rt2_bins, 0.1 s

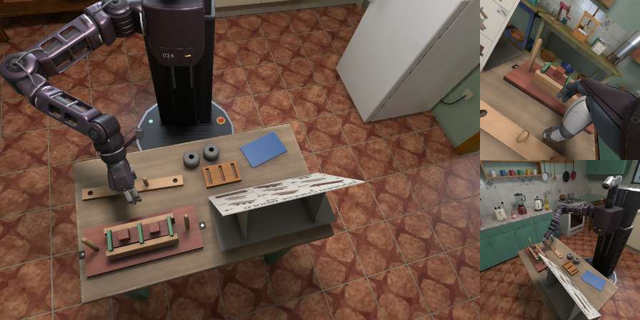R 539 -127 104, 1 15 -99, 99 15 3, 61, tips 12 3 104, 20 76 105, 5 76 105, -8 34 55, -18 33 50. Base. Camera 904 51 986, -45 13 -88, 9 99 11

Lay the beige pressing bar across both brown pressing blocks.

0 120 124 118 118 128 126 63 128 128 128 128 128 128 128 128 128 128 128 128 128 128 128 128 128 128
